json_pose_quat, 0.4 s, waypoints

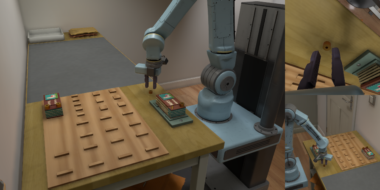R 317 -98 817, 0 0 -100, -73 69 0, 23. Camera 714 749 1247, -34 -83 -45, -92 38 -1
{"arm": {"position": [0.317, -0.098, 0.817], "rotation": [0.000, 0.395, -0.919, 0.002], "gripper": 0.023}}

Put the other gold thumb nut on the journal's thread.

{"arm": {"position": [0.318, -0.100, 0.798], "rotation": [-0.003, 0.398, -0.917, 0.002]}}
